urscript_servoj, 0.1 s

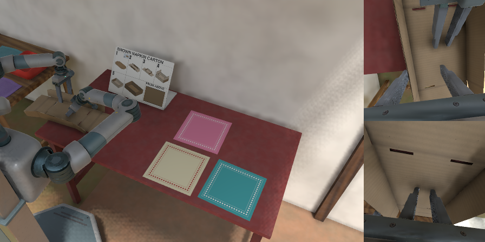R joints 93 21 -101 100 -78 41 -18, 579 121 819, 0 64 -77, -100 -1 0, 28. L joints 104 30 -105 83 109 -90 -40, 648 186 867, -15 1 -99, -99 1 15, 81. Torso joints 547. Base. Camera -519 -985 2158, 67 23 -70, 34 -94 2
servoj([1.6216, 0.3595, -1.7687, 1.7391, -1.3554, 0.7146, -0.3132]) # right
rq_move(198) # right
servoj([1.8130, 0.5220, -1.8279, 1.4437, 1.9082, -1.5655, -0.7000]) # left
rq_move(94) # left
set_torso([0.547])
set_base([0.000, 0.000, 0.0000])

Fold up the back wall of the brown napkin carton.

servoj([1.6098, 0.3469, -1.7850, 1.7295, -1.3718, 0.7095, -0.3048]) # right
rq_move(199) # right
servoj([1.8421, 0.5811, -1.8357, 1.6388, 1.8093, -1.4536, -0.5750]) # left
rq_move(106) # left
set_base([0.000, 0.000, 0.0001])
